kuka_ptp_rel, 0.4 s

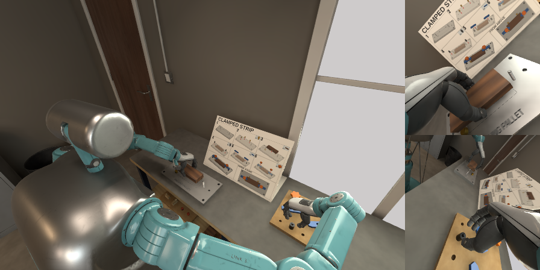R joints 52 69 -36 67 109 -85 -80, 473 -491 71, 0 0 -100, 37 93 0, 30, tips 15 24 124, 24 69 126, 6 70 126. L joints 77 23 -82 119 34 -94 81, 464 24 72, 0 0 -100, -99 13 0, 50, tips 16 -12 125, 24 -77 126, 7 -77 126. Torso joints 257. Base. Camera -19 -474 760, 64 52 -56, 58 -81 -7

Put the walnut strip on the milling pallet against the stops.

L: PTP_REL {A1 -1.26, A2 -0.41, A3 -1.00, A4 -0.15, A5 -2.02, A6 -0.22, A7 1.52}
L: GRIP(35.5)
